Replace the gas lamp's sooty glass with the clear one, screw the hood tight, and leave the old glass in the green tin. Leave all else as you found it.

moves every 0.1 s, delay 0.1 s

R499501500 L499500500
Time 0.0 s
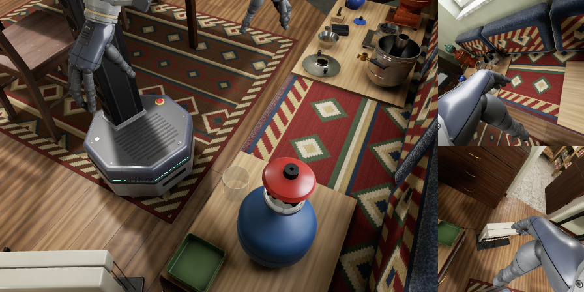C552 R440614379511599501440508421096t515488623i521606624m504606625r487607622l472604602e445594472 L527616442497600494403495474096t515512623i521394624m504394625r487393622l472396602e521549512

Lt500501499i500498499
Lt500508497i500491496m500495498r500498499
Lt499515492i500484491m500490494r500492495l499495497
Lt501520487i500479485m500482487r500485490l499489492
Lt501517487i500484488m500482486r500483488l498483485
Lt500510491i500490490l499487488
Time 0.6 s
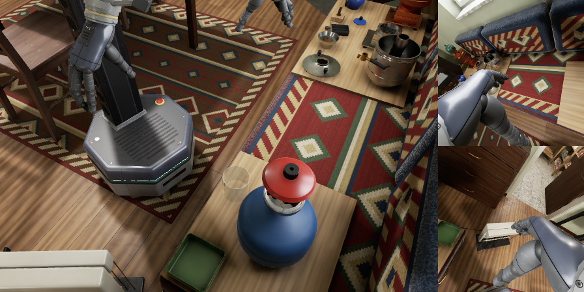C552 R441614379511599501440508420096t515488623i521606624m504606625r487607622l472604602e445594471 L527616442496600494403495474096t515526616i521380617m504383619r487385616l471390599e521549512

Lm500493495r500492494
Lt499501498i500498497r500494495l499496495
Lt500500499l499497496
Lr500498498e502506501
Le504514501
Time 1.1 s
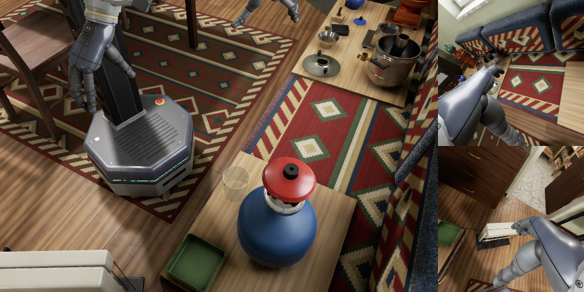C552 R441614379511599501440508420096t515488623i521606624m504606625r487607622l472604602e445594471 L527616442497600494403495474096t515536607i521371607m504370608r487369605l470377586e521549512

Le505519501
hold
hold
hold
hold
B506501493
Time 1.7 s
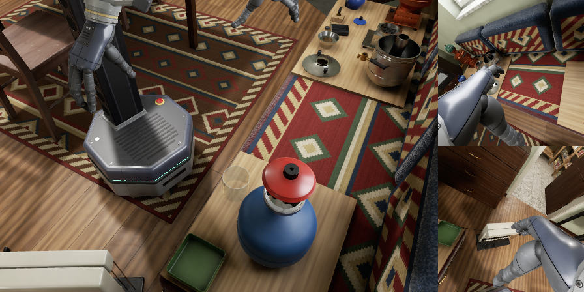C552 R441614379511599501440508420096t515488623i521606624m504606625r487607622l472604602e445594471 L528616442497600494403495474096t515536606i521371607m504369608r487369604l470377586e523555513

B517502480
B529503465
B539504454
L500503497 B546504447
B547504445
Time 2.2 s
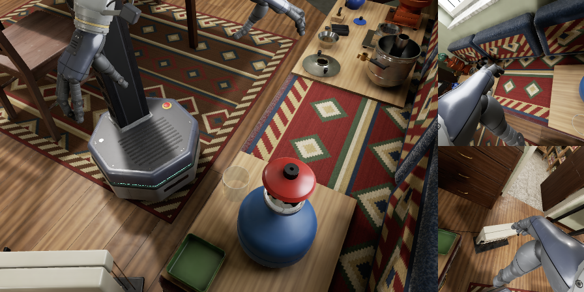C552 R436614369511599500433508426096t515488623i521606624m504606625r487607622l472604602e450594460 L529616423496600494401495484096t515536606i521371607m504369608r487369604l470377586e531556494

B544504448
R496499503 B537504455
B528503466
B515501481
hold
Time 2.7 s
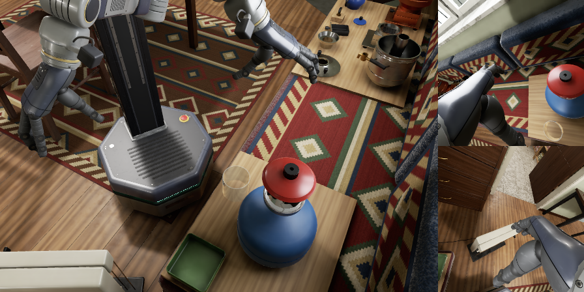C552 R427614348511599499421508440096t515488623i521606624m504606625r487607622l472604602e456594436 L528616385495600496400495502096t515536606i521371607m504369608r487369604l470377586e542555455

hold
hold
hold
hold
hold
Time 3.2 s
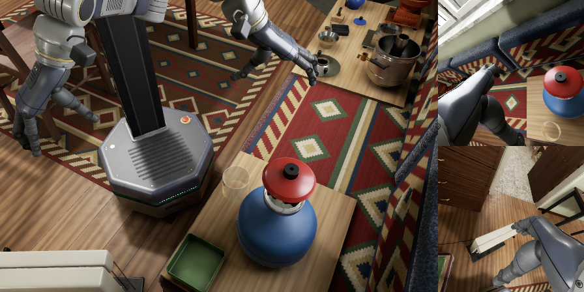C552 R426614349511599498420508440096t515488623i521606624m504606625r487607622l472604602e456594435 L527616384495600495400495502096t515536606i521371607m504369608r487369604l470377586e542555453

hold
hold
hold
hold
R510502499497495496500
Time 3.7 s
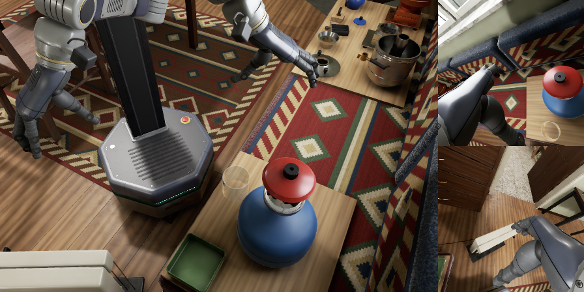C552 R426614348511599498420508441096t515488623i521606624m504606625r487607622l472604602e456594435 L527616384495600496400495502096t515536606i521371607m504369608r487369604l470377586e542555453

R522503497495490492500
R528503497493489491500
R529504497493488490500
R529504497493487490500
R529504496492487490500e500500511
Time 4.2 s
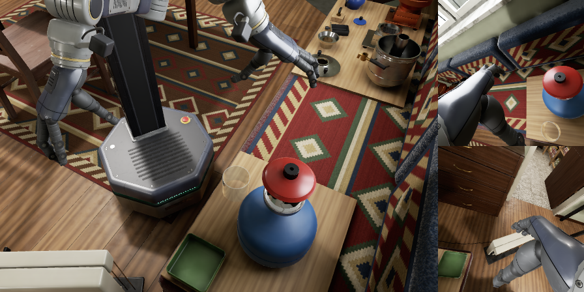C552 R438615346525597492432511427096t515488623i521606624m504606625r487607622l472604602e456596440 L527616384495600496400495502096t515536606i521371607m504369608r487369604l470377586e542555453

R529504496492488490500
R529504496493488490500
R530504496493487490500
R530504496493487489500
R529504496492488489500
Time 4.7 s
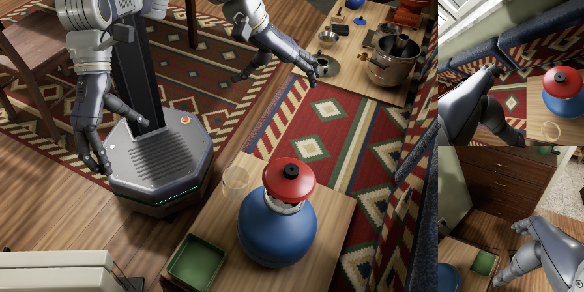C552 R456617343544589488454511412096t515488623i521606624m504606625r487607622l472604602e455598446 L527616384495600496400495502096t515536606i521371607m504369608r487369604l470377586e542555453

R529504496492488490500
R529504496493487490500
R529504496493487490500
R528504496493488490500e497507496
R525504496494490491500
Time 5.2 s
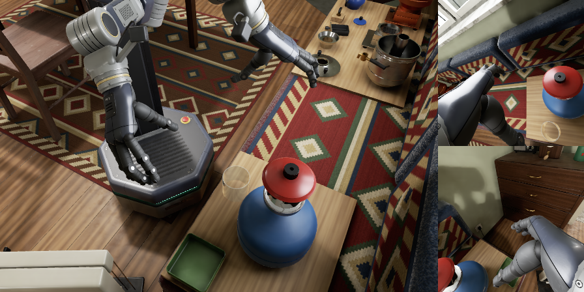C552 R473618341563577489478504402096t515488623i521606624m504606625r487607622l472604602e453603446 L527616384495600496400495502096t515536606i521371607m504369608r487369604l470377586e542555453

R514503498496494494500
hold
hold
hold
hold
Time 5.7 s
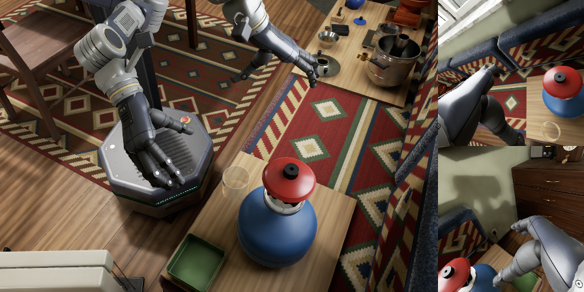C552 R481619340570571491488500401096t515488623i521606624m504606625r487607622l472604602e451606445 L527616384495600496400495502096t515536606i521371607m504369608r487369604l470377586e542555453

R499501500
hold
L497501499499499501500
L495503497498498504500
L492504495497496507500
L489505493496494510500
